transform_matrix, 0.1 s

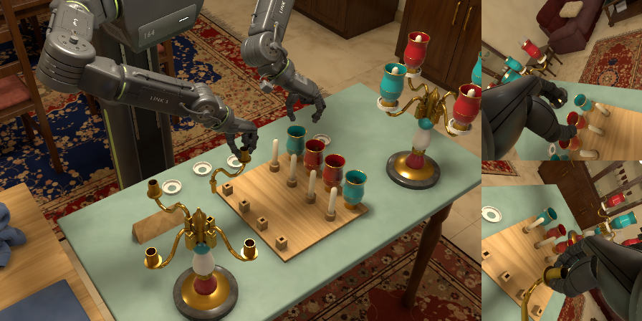R 487 -78 235, 25 -2 -97, 5 100 -1, 16, tips 13 25 104, 20 53 105, 5 54 105, -8 36 47, -18 35 43. L 578 33 330, 3 2 -100, -70 -71 -4, 37, tips 12 -14 104, 20 -64 105, 5 -64 105, -8 -34 55, -18 -33 50. Base. Camera 1187 -771 1090, -53 52 -67, 70 71 -1
right matrix: -0.967 0.053 0.250 0.487 0.049 0.999 -0.025 -0.078 -0.251 -0.012 -0.968 0.235; gripper: 0.016; thumb: 0.013 0.025 0.104; index: 0.020 0.053 0.105; middle: 0.005 0.054 0.105; ring: -0.008 0.036 0.047; little: -0.018 0.035 0.043
left matrix: 0.710 -0.703 0.033 0.578 -0.704 -0.710 0.020 0.033 0.010 -0.038 -0.999 0.330; gripper: 0.037; thumb: 0.012 -0.014 0.104; index: 0.020 -0.064 0.105; middle: 0.005 -0.064 0.105; ring: -0.008 -0.034 0.055; little: -0.018 -0.033 0.050
base: 0.000 0.000 0.000

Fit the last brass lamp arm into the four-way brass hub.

right matrix: -0.970 -0.017 0.244 0.508 -0.020 1.000 -0.012 -0.128 -0.244 -0.017 -0.970 0.282; gripper: 0.001; thumb: 0.014 0.043 0.097; index: 0.018 0.044 0.102; middle: 0.005 0.046 0.102; little: -0.018 0.034 0.043
left matrix: 0.710 -0.703 0.033 0.578 -0.704 -0.710 0.020 0.033 0.009 -0.038 -0.999 0.330; gripper: 0.038; thumb: 0.012 -0.015 0.104
